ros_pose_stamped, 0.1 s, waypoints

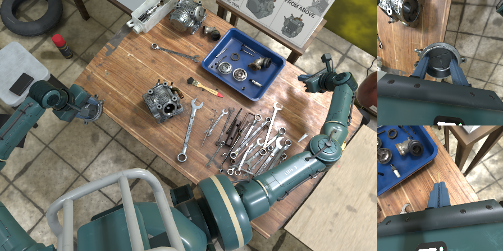R 393 -743 68, 60 10 -79, 17 -99 0, 1. L 519 51 168, 4 -32 -94, -42 85 -31, 47. Base. Camera 62 -111 1098, 29 -13 -95, -37 -93 2
right_pose: {position: {x: 0.3934, y: -0.7432, z: 0.0685}, orientation: {x: -0.944, y: -0.079, z: -0.319, w: 0.028}}
right_gripper: {position: 0.0014}
left_pose: {position: {x: 0.5185, y: 0.0508, z: 0.1684}, orientation: {x: 0.218, y: -0.962, z: 0.165, w: 0.014}}
left_gripper: {position: 0.0465}
base: {forward: 0.0000, left: 0.0000, turn_left: 0.000}

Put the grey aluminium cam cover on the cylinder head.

right_pose: {position: {x: 0.3947, y: -0.7450, z: 0.0375}, orientation: {x: -0.945, y: -0.080, z: -0.317, w: 0.024}}
right_gripper: {position: 0.0001}
left_pose: {position: {x: 0.5185, y: 0.0508, z: 0.1692}, orientation: {x: 0.215, y: -0.962, z: 0.165, w: 0.014}}
left_gripper: {position: 0.0495}
base: {forward: 0.0001, left: 0.0000, turn_left: 0.000}
